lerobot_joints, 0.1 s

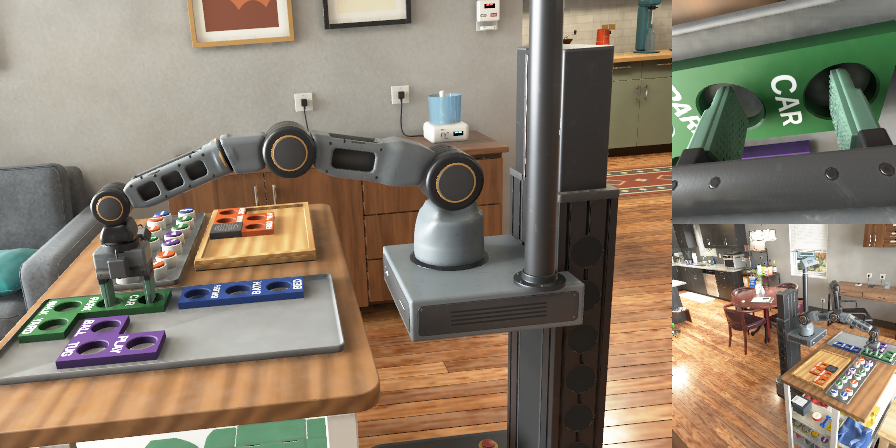R joints -1 68 40 0 71 -87, 695 16 825, 0 0 -100, -100 2 0, 66. Torso joints 440. Base. Camera 367 1187 1291, -7 -95 -29, -99 9 -7
{"j1.pos": -1.5, "j2.pos": 68.4, "j3.pos": 40.2, "j4.pos": -0.2, "j5.pos": 71.3, "j6.pos": -87.3, "grip.pos": 70, "t1.pos": 439.9, "forward.pos": 0.0, "left.pos": 0.0, "turn_left.pos": 0.0}

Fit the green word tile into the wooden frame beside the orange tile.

{"j1.pos": -1.5, "j2.pos": 68.8, "j3.pos": 40.4, "j4.pos": -0.2, "j5.pos": 70.6, "j6.pos": -87.3, "grip.pos": 36, "t1.pos": 439.9, "forward.pos": 0.0, "left.pos": 0.0, "turn_left.pos": 0.0}
